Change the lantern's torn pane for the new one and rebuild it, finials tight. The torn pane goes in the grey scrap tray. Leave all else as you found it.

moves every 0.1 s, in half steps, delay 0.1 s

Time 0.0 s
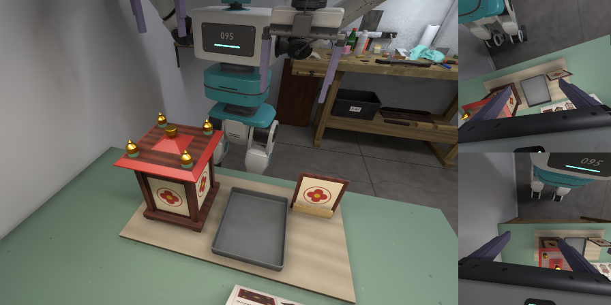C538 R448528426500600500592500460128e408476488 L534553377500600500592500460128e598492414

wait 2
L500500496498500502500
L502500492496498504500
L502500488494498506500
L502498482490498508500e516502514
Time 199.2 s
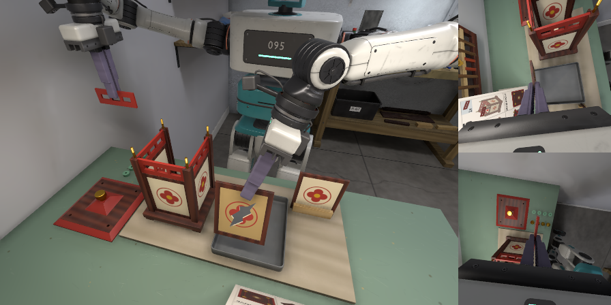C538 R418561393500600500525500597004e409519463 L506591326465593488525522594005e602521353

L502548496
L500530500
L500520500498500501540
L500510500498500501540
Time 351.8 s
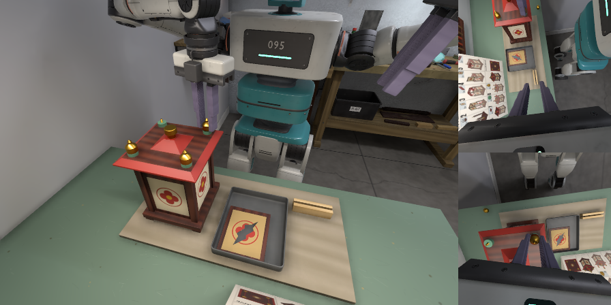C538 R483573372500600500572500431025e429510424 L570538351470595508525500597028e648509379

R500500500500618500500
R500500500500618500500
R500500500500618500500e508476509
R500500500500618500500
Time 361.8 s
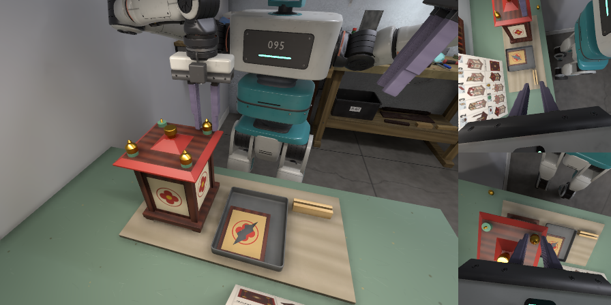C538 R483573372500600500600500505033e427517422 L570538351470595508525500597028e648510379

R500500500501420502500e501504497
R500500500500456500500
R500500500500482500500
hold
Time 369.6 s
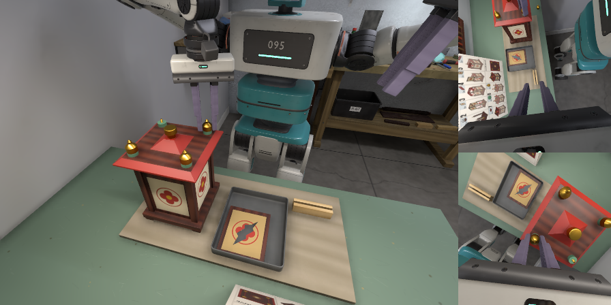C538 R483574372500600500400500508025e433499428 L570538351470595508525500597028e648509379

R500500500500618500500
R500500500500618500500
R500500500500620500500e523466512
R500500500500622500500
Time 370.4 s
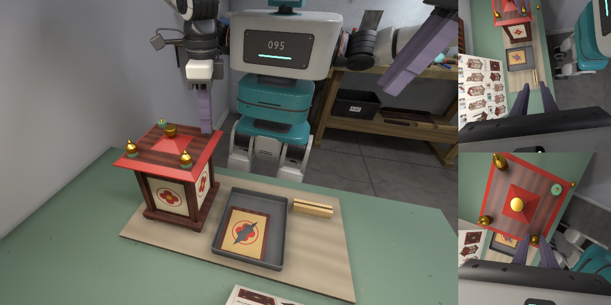C538 R482574372500600500509500600025e440488432 L570538351470595508525500597028e648509379

hold
hold
R500500500500500500504
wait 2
R500500500500516500500
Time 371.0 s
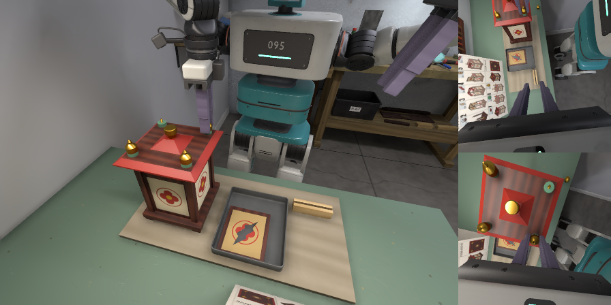C538 R482574372500600500515500599025e441487432 L570538351470595508525500597028e648509379

R500500500500532500500
R502500499500536500500
R502500499500532500511
R499500498500520500500
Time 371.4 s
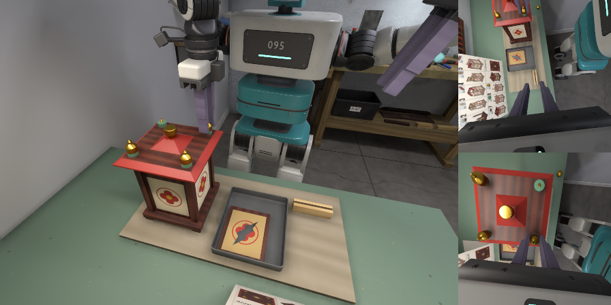C538 R483574372500600500537500593025e443486432 L570538351470595508525500597028e648509379

R499500498
hold
hold
hold
hold
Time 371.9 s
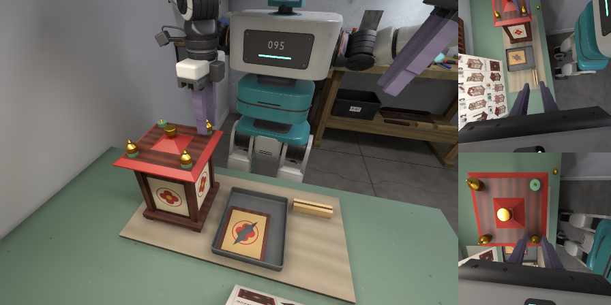C538 R482574372500600500540500592036e443485432 L570538351470595508525500597028e648509379

hold
R500488500
R499472503500500500504
R492458507500498500500
R481452514500492500500
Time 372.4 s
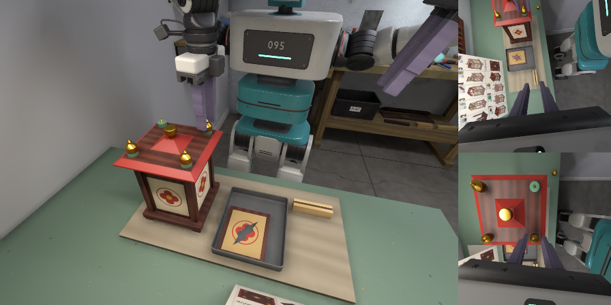C538 R482568373500600500539500592040e442484434 L570538351470595508525500597028e648509379

R455468534500478500500
R430490554500462500500
R413512564500448500500e413546569
R406524569500442500500
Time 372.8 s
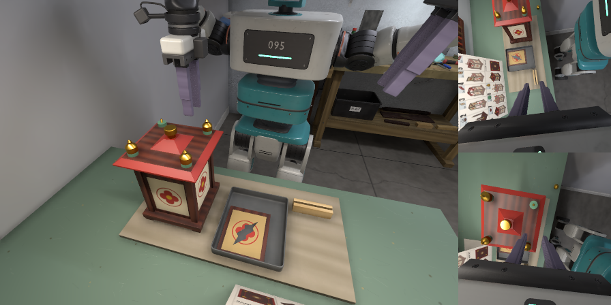C538 R468565383500600500513500599040e429489447 L570538351470595508525500597028e648509379

R406530569500442500500
R409534569503444501500e431576579
R414548566504444502500e439588572
R417564560501444502500e452588571
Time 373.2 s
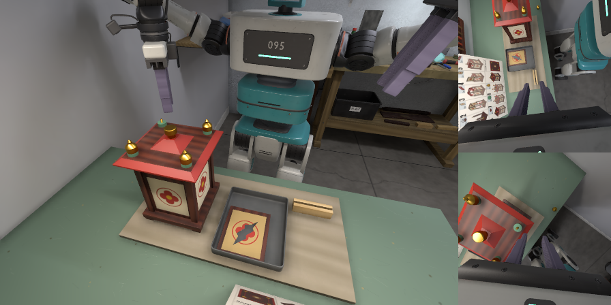C538 R448573398501600500471501596040e413506465 L570538351470595508525500597028e648510379

R431582551501440502500e463590562
R446596542501438502500e473586549
R457606533501440502500e483576541
R463610527501442502500e490562534
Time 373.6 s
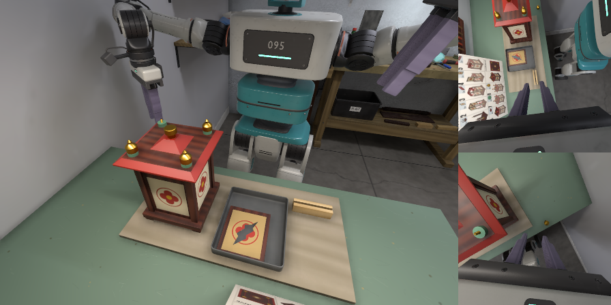C538 R437590406501600500436501577040e408520475 L570538351470595508525500597028e648509379

R466612525501444502500e494556532
R468610524498446501500e499548529
R470600523498452501500e499538526
R474584518500458500500e499528517
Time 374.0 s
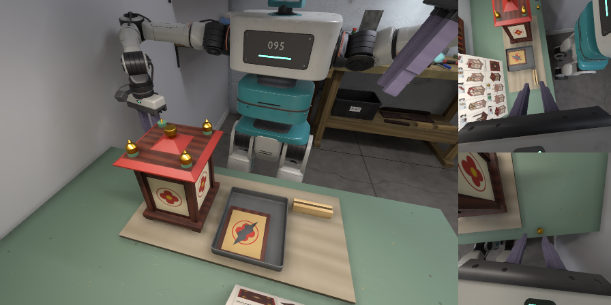C538 R428617413500600500409500541040e406535483 L570538351470595508525500597028e648510379

R482558513500472500500e500518507
R491534508498484501500
R495514503498492501500
R497506502500496500500
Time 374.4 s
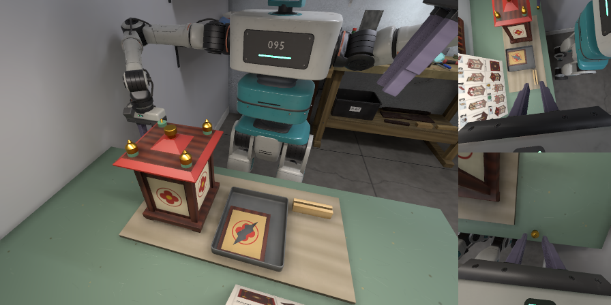C538 R426626415500600500403500526040e406537484 L570538351470595508525500597028e648509379

R498504501
hold
hold
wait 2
R502508499500500500494
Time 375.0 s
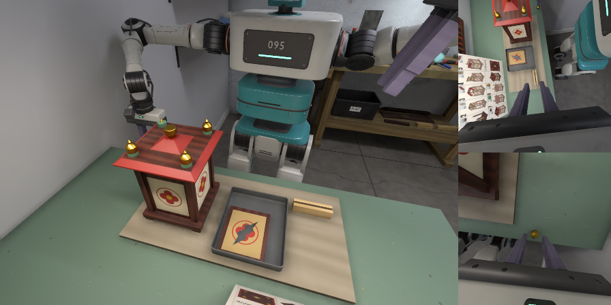C538 R425626415500600500403500525040e406537484 L570538351470595508525500597028e648509379

R502520499
R500536500
R500544500
R500538500
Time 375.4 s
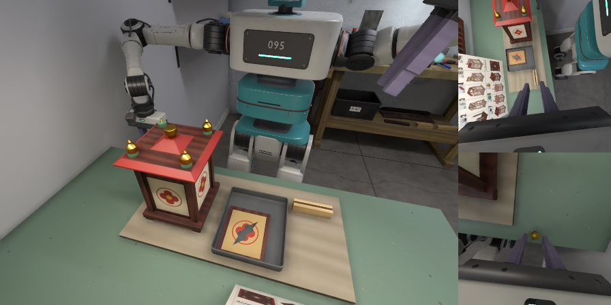C538 R426632415500600500403500525034e406538481 L570538351470595508525500597028e648509379

R498524501498500501500
R500512500
hold
hold
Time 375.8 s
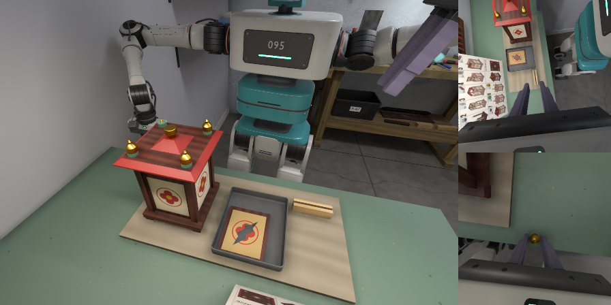C538 R426637415500600500403500525034e406539480 L570538351470595508525500597028e648509379

R500500500500500500485
hold
hold
hold
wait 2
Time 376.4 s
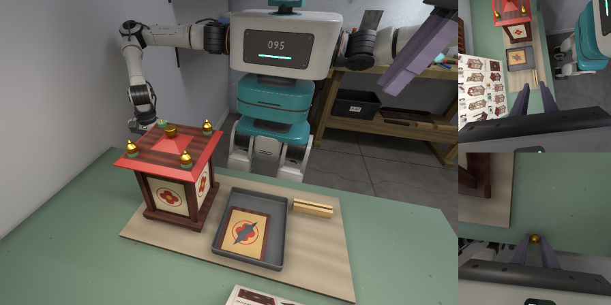C538 R426637415500600500403500525025e406539480 L570538351470595508525500597028e648509379

hold
hold
R498486501
R500470500
R501446497
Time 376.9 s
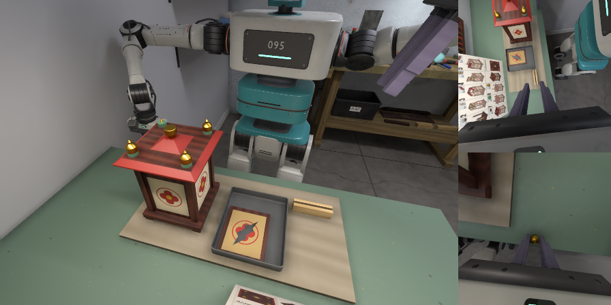C538 R426634415500600500403500525025e406538482 L570538351470595508525500597028e648509379

R502422499
R505398492
R511390487502492499500
R511410484502456499500
